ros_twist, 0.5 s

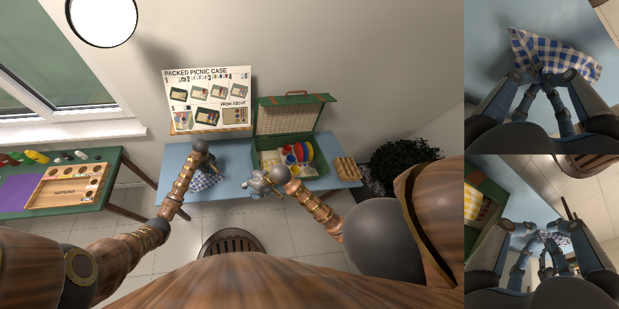R 396 -153 189, 21 27 -94, -1 96 27, 36, tips 0 -28 179, 28 0 179, 0 28 179, -27 0 179. L 580 89 82, 0 0 -100, -99 11 0, 3, tips 0 12 175, 11 -1 175, 2 -11 174, -9 2 173. Base. Camera 104 -11 1006, 53 -7 -84, -13 -99 0

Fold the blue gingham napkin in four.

right_twist: {linear: {x: 0.000, y: 0.000, z: 0.000}, angular: {x: 0.00, y: 0.00, z: 0.00}}
right_gripper: {position: 0.036}
right_thumb: {thumb_x: 0.000, thumb_y: 0.000, thumb_z: 0.000}
right_index: {index_x: 0.000, index_y: 0.000, index_z: 0.000}
right_middle: {middle_x: 0.000, middle_y: 0.000, middle_z: 0.000}
right_ring: {ring_x: 0.000, ring_y: 0.000, ring_z: 0.000}
left_twist: {linear: {x: -0.004, y: 0.005, z: 0.055}, angular: {x: -0.04, y: -0.08, z: 0.03}}
left_gripper: {position: 0.000}
left_thumb: {thumb_x: 0.000, thumb_y: 0.000, thumb_z: 0.000}
left_index: {index_x: 0.000, index_y: 0.000, index_z: 0.000}
left_middle: {middle_x: 0.000, middle_y: 0.000, middle_z: 0.000}
left_ring: {ring_x: 0.000, ring_y: 0.000, ring_z: 0.000}
cmd_vel: {linear: {x: 0.000, y: 0.000}, angular: {z: 0.000}}
